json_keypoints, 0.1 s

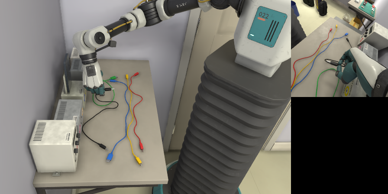R 332 -458 91, -33 1 -94, 65 73 -21, 0, tips 17 37 106, 19 53 108, 6 44 65, -10 43 58, -22 41 52. Base. Camera 895 160 786, -62 -44 -65, -64 77 9
{"arm": {"points": [371.8, -459.5, 203.9, 325.9, -465.0, 92.7, 339.0, -450.5, 88.4], "thumb": [17.3, 37.0, 106.3], "index": [18.9, 53.0, 108.2], "middle": [6.4, 44.0, 64.8], "ring": [-9.7, 42.6, 57.8], "little": [-21.7, 40.9, 51.9]}, "base": [0.0, 0.0, 0.000]}

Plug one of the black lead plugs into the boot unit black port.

{"arm": {"points": [395.2, -437.7, 207.3, 348.1, -439.5, 96.5, 363.6, -427.2, 91.6], "thumb": [18.5, 40.5, 104.4], "index": [20.0, 49.3, 105.9], "middle": [6.3, 44.1, 64.1], "ring": [-9.8, 41.9, 57.6], "little": [-21.3, 40.8, 52.1]}, "base": [0.2, -0.1, 0.000]}
